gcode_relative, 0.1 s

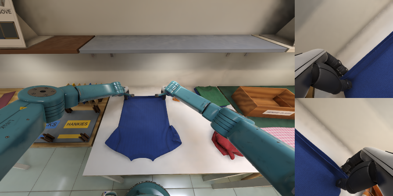R 680 -132 802, 7 0 -100, 100 -1 7, 4, tips 14 39 124, 22 57 126, 3 61 125. L 682 146 803, 7 0 -100, -100 0 -7, 3, tips 15 -41 124, 23 -57 126, 3 -59 126. Base. Head -1 46. Camera 158 -1 1339, 70 -1 -72, -2 -100 0

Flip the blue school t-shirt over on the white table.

T1 G91 G1 X2.3 Y0.0 Z0.3 A0.0 B0.0 C0.0 S45.8
T1 M100 (thumb) -0.1 -2.9 0.0
T1 M100 (index) -1.2 1.0 0.0
T1 M100 (middle) 0.2 4.1 0.6
T2 G91 G1 X1.4 Y0.4 Z1.0 A0.0 B0.0 C0.0 S46.6
T2 M100 (thumb) -0.3 3.3 -0.2
T2 M100 (index) -1.4 -2.5 -0.4
